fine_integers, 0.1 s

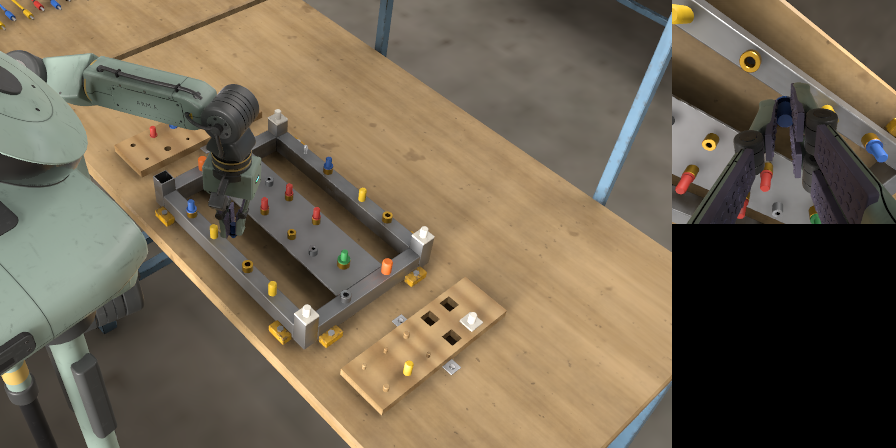R 485 -24 122, 0 1 -100, -48 87 1, 9. Base. Camera -139 -736 1146, 54 42 -73, 67 -74 6
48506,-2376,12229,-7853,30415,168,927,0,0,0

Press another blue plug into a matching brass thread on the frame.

47938,-5757,11721,-7865,30444,38,42,2,0,0
